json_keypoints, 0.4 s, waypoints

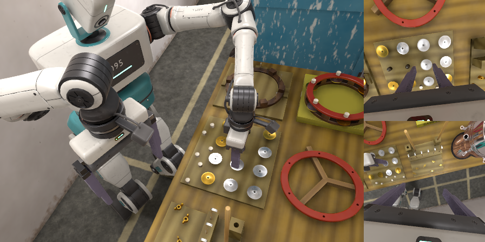R 470 -200 318, 0 0 -100, 0 -100 0, 128. L 519 115 57, 0 0 -100, 37 -93 0, 56. Base. Camera 782 -298 820, -50 41 -76, 72 69 -11
{"right": {"points": [469.9, -200.2, 438.1, 470.1, -126.2, 318.1, 469.9, -274.2, 318.1]}, "left": {"points": [518.8, 114.8, 176.9, 532.6, 80.1, 56.7, 504.5, 150.2, 57.0]}, "base": [0.0, 0.0, 0.000]}

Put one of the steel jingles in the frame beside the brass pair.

{"right": {"points": [470.0, -200.1, 438.1, 470.2, -126.0, 318.1, 469.9, -274.0, 318.0]}, "left": {"points": [522.3, 108.1, 166.4, 536.2, 72.8, 46.4, 508.1, 142.9, 46.3]}}
